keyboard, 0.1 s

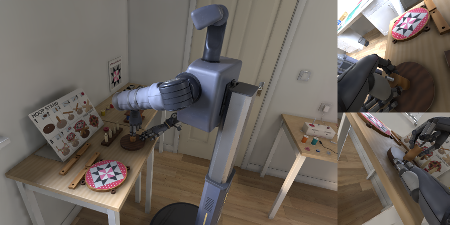R -33 823 1081, -27 95 -13, -86 -30 -42, 30, tips 56 104 74, 27 144 96, 4 153 102, -18 145 97, -39 121 88. L -167 720 1026, 0 100 0, -19 0 98, 27, tips 16 -24 124, 24 -66 125, 7 -66 125, -10 -43 56, -22 -41 51. Base. Camera 1650, 4 48 88, 100 -8 0

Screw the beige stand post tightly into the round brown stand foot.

R> f1 x15 L> e1 x2 thumb 1 8 1 index 0 -4 1 middle 0 -4 1
